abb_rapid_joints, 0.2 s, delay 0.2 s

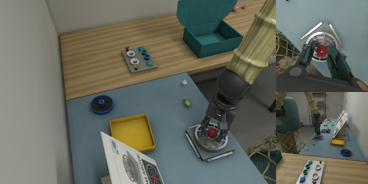R joints 144 -14 22 123 -8 -19 157, 560 11 76, 0 0 -100, 83 -56 0, 45. Torso joints 616. Camera 806 409 696, 2 -69 -73, -100 0 -3
MoveAbsJ [143.7,-13.5,21.6,122.8,-7.6,-18.9,156.5], vmax, fine, tool0;
g_MoveTo 44.7;
Set_torso [616.5];

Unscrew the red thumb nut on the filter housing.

MoveAbsJ [143.3,-13.8,21.3,122.9,-7.4,-18.1,156.5], vmax, fine, tool0;
